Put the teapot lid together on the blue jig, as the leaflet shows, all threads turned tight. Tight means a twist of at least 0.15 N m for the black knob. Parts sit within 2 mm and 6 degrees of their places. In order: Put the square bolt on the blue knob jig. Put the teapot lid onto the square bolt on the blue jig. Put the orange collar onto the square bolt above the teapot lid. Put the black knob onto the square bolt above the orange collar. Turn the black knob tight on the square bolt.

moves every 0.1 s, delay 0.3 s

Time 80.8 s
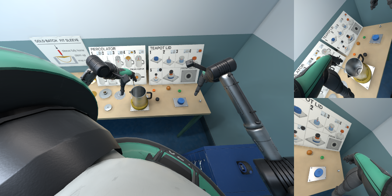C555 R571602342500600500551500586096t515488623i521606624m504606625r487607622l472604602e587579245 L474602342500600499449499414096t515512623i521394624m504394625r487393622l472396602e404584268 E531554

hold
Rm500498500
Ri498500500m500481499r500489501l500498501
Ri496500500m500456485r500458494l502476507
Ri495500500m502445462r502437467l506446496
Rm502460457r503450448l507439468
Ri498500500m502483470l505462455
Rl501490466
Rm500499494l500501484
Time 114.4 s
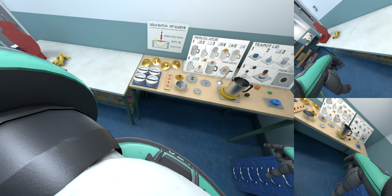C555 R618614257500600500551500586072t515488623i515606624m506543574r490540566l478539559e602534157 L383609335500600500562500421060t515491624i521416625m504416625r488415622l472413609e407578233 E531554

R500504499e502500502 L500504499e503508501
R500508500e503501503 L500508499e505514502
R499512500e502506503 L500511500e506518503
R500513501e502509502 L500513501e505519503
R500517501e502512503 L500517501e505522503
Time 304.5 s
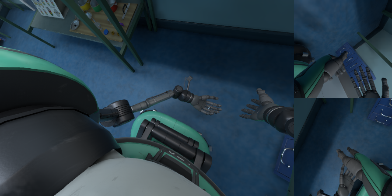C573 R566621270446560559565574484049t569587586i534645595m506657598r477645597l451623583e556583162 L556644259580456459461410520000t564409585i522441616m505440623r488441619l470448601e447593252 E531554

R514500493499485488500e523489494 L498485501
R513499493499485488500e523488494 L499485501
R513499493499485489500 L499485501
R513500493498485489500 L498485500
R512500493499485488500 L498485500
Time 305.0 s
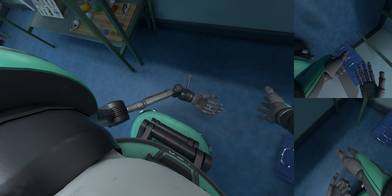C573 R573622266446572543580560502049t569587586i534645595m506657598r477645597l451623583e567579160 L556637259580456459461410520000t564409585i522441616m505440623r488441619l470448601e441593252 E531554

R511500493499485488500 L499485500
R511499493499485488500 L499485501
R511500493498485488500 L498485501
R510500493498485489500 L498485500
R510500493499485489500 L498485500e492498505
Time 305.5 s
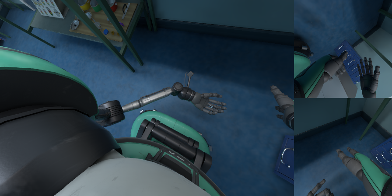C573 R579622262453584526587541525049t569587586i534645595m506657598r477645597l451623583e577572157 L555629259580456460461410520000t564409585i522441616m505440623r488441619l470448601e436592252 E531554

R510500493499485488500 L499485501
R510501493499485488500 L499485501
R509501492499485489500 L499485500
R509501492499485489500e514480495 L498485500
R508501492499485488500 L498485500
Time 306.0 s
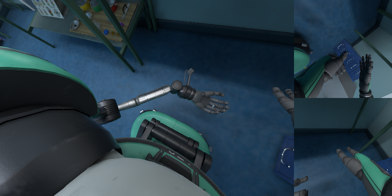C573 R586623257467594512584523550049t569587586i534645595m506657598r477645597l451623583e584564154 L554621260580456460461410520000t564409585i522441616m505440623r488441619l470448601e432591254 E531554

R508501492499485488500 L499485500
R508501492499485489500 L499485501
R507501492498486489500 L499486501
R506501493499488491500 L499488500
R504501495499491493500 L499490500
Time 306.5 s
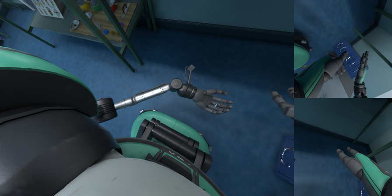C573 R591624252488599502567507574049t569587586i534645595m506657598r477645597l451623583e591552150 L554612260580456460461410520000t564409585i522441616m505440623r488441619l470448601e428590255 E531554

R503501497499494495500 L499494500
R501500498500497497500 L500497500
L500499500
R500500500500500500500 L500499500
R500500500
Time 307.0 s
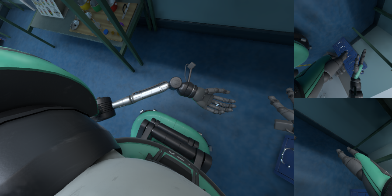C573 R594624250499600499555501583049t569587586i534645595m506657598r477645597l451623583e593548149 L553608260580456460461410520000t564409585i522441616m505440623r488441619l470448601e426590256 E531554

hold
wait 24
R500498500 L500498500501500500500
R500494500e497498498 L500494500e501494500
R500490501e492498496 L500490501e502489498
R500487500e491496496 L500487500e503485496
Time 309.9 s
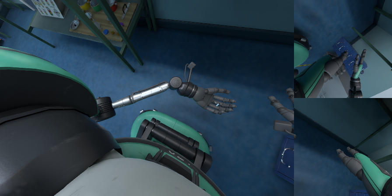C573 R594624250500600500555500583049t569587586i534645595m506657598r477645597l451623583e593548149 L553608260580456460461410520000t564409585i522441616m505440623r488441619l470448601e426590256 E531554

R500485500501500499500e491493496 L500485500e503482496
R501481500e491490496 L500481500e503478496
R500478500e491487497 L500478500501500499500e503475495
R500476500e492485497 L500476499e503474495
R500473500e493483497 L500473500e502474495
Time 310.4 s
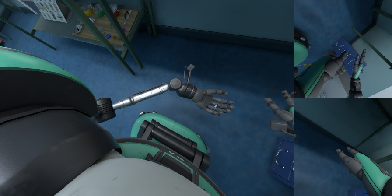C572 R596626252500600500556499583049t569587586i534645595m506657598r477645597l451623583e590553150 L555609263580456458461410520000t564409585i522441616m505440623r488441619l470448601e429591259 E531554

R500475500e494483498 L500475500e502474495
R499479500e494484499 L500479500e503474495
R500479500e494483499 L500479500e503474495
R500479500e494483499 L500479500e503474495
R500479500e494483499 L500479500e503474495
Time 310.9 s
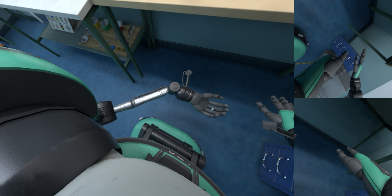C570 R600630258501600501557499582049t569587586i534645595m506657598r477645597l451623583e588562154 L560613270579456456460410520000t564409585i522441616m505440623r488441619l470448601e434593264 E531554

R499479500e494482499 L500479500e503475495
R500480500e494482499 L500480500e503475495
R500480500e494482499 L500480500e503475496
R500480500e494482499 L499480500e503475496
R499478500e495482499 L499479499e503475495
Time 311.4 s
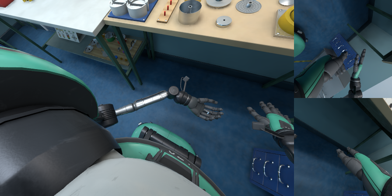C568 R604634263501600501558499581049t569587586i534645595m506657598r477645597l451623583e587569159 L563618275578456456461410520000t564409585i522441616m505440623r488441619l470448601e439596269 E531554

R500479500e495482499 L500479499e503476495
R500480500e495482499 L501480500e504476496
R500480499e495481499 L500479500e503476497
R499479500e495481499 L500479500e503476496
R499480500e495482500 L500480500e503476496
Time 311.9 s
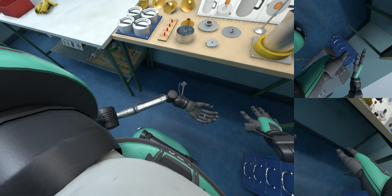C565 R607638268501600501559499581049t569587586i534645595m506657598r477645597l451623583e587574164 L567622280578456455461410520000t564409585i522441616m505440623r488441619l470448601e445598273 E531554

R500479500e496481500 L500479500e503476496
R500479500e496481500 L499479500e503476496
R500479500e496481500 L499479500e503476496
R500480500e496481500 L500480499e503477496
R500479499500499500500e496481500 L500479499e503477497
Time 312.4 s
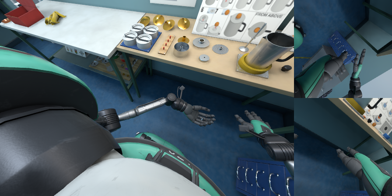C562 R610641273501600501560499580049t569587586i534645595m506657598r477645597l451623583e588578169 L570624285577456455461410521000t564409585i522441616m505440623r488441619l470448601e450599276 E531554

R499479499e496481499 L500478500499500500500e502477497
R500480500e496482500 L500480500e503477497
R500480500e497482501 L500481500e503478496
R500479500e497482501 L500480500e503478496
R499480500e497482501 L500480500e502478497
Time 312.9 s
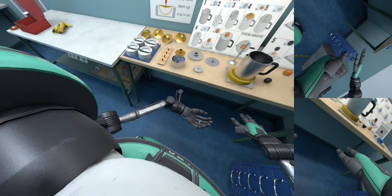C560 R613643277501600501559499581049t569587586i534645595m506657598r477645597l451623583e588581173 L573626290577456454461410521000t564409585i522441616m505440623r488441619l470448601e454599279 E531554

R499481500e497482501 L500481499500500501500e502478497
R500480499e497482501 L499480499e502478497
R500480499500500501500e497481501 L500479500e502478497
R500481500e497482501 L500480500e503478497
R500481500e497482501 L500481500e503478496
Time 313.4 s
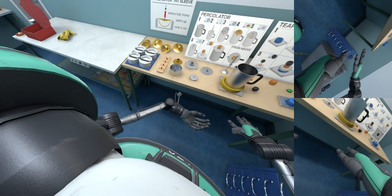C558 R615645280501600501559499581049t569587586i534645595m506657598r477645597l451623583e588584177 L575628293577456455462410522000t564409585i522441616m505440623r488441619l470448601e457600281 E531554

R500480500e497482501 L500481500e503478496
R499480499e496482501 L500480500e503478497
R500482499e496482501 L499482500e504478497
R500485500499500500500e496482502 L500484500e505478496
R500488500e496486503 L500488499e505482497
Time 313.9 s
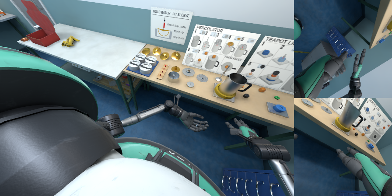C556 R617647283500600501559500581049t569587586i534645595m506657598r477645597l451623583e588586180 L577630296577456454462410522000t564409585i522441616m505440623r488441619l470448601e461600282 E531554

R500492500e496492501 L500492499e503489497
R499496500e497497500 L500496500e502495497
L500498500499500500500
R500498500
hold
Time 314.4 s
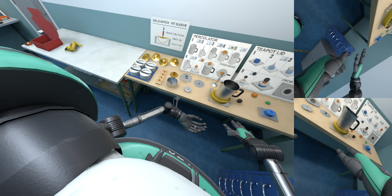C555 R618650284500600499559501581049t569587586i534645595m506657598r477645597l451623583e587588183 L578633297578456454462410522000t564409585i522441616m505440623r488441619l470448601e464600282 E531554

hold
hold
hold
hold
hold
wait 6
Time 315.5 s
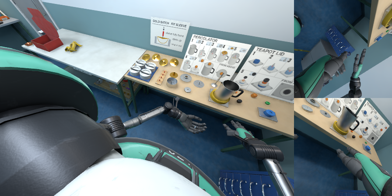C555 R618649284500600500559500581049t569587586i534645595m506657598r477645597l451623583e587588182 L578633297577456455462410522000t564409585i522441616m505440623r488441619l470448601e464600281 E531554

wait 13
Rr500502498
Rt503493505i497497503m499495506
Rt505470520i491486515m498465525r502482515l500497503
Rt487438535i486475522m498414520r507433524l510463522
Rt451416532i487468521m501398478r511402493l523427509
Rt449432517i491476513m502429454r510420456l526425474
Rt463460501r504463452l513455458
Rt487483496
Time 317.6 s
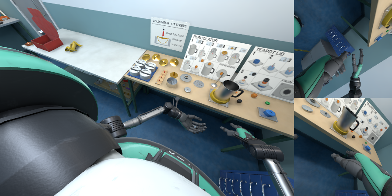C555 R618649284500600500559500581050t572558607i525629611m504615624r480620616l453614593e587588182 L578632297577456455462410522000t564409585i522441616m505440623r488441619l470448601e464600281 E531554

Rt491494498i499499500m501499494r501499493
Rm501500495r500500495l501500495
hold
Rr500500498
Ri500498501r500500499
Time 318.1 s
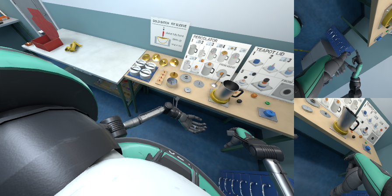C555 R618649284500600500559500581072t519488623i516605624m506544578r490540570l478538563e587588182 L578632297577456455462410522000t564409585i522441616m505440623r488441619l470448601e464600281 E531554

R500496502t500506502i500488502 L500498500
R501491504500501500500t500511501i500483498 L500496500
R501482508500502500500t500511501 L500494500
R501473513500502500500t500510499i500490489 L500491500
R502466517500502500500t500509496i501489485 L500488500
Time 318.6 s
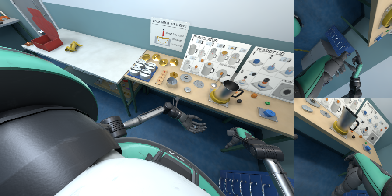C555 R618649285500600500559500581069t515489623i515601625m507544574r490540566l479538560e587588183 L578632298577456455462410522000t564409585i522441616m505440623r488441619l470448601e464600281 E531554

R503462520500502500500t500511489i501489487 L499486500e490499508
R504462522500503500500t500512483i501490493 L499484501e489499510
R503464522500503500500t500509486i501491498 L500484501e492499506
R503467522500503500500t501510492i501490500 L500484500e493499506
R503470522500503500500t501511498i500495500 L500484500e491497510
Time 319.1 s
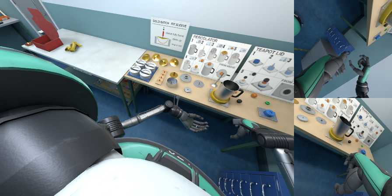C555 R619632293500600500563500578035t516510617i516576608m507544574r490540566l479538560e591588192 L578626297578456455462410522000t564409585i522441616m505440623r488441619l470448601e460600284 E531554

R503474522500503500500t501512499i500496500 L500484500e492497510
R503476522500503500500t500503499i501496498m500500499r500500499l500501499 L500484500
R503479522500503500500t500496500i500499500m499500500r500501500l500501500 L500485499
R503483521500503500500t501499501 L499485500
R503487518t501503500m500500501r500500501 L499487500
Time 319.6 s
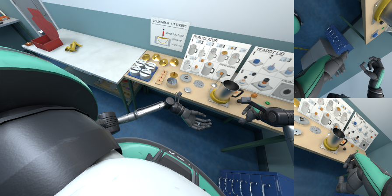C555 R621617304500600500567500574015t517525606i517566608m507544574r490540566l479538560e593588204 L578618298578456455462410522000t564409585i522441616m505440623r488441619l470448601e456599287 E531554

R502491515500502499500 L500489500
R501494510t500503499i501496499r500500499 L500492500
R501496506t501509497i502490496m500500497r500500497l501500498 L500495500
R501499503t500503499i500498499m500500499r500500499l501500500
Rt500499501i499504502m500500501r500500501
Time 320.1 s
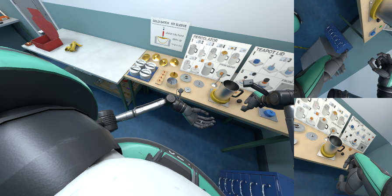C555 R622608315500600500571500571012t518528606i518565608m506544574r490540566l478539560e595586217 L578611297578456455462410522000t564409585i522441616m505440623r488441619l470448601e454599289 E531554

L500499500
hold
Ri500501500
hold
hold
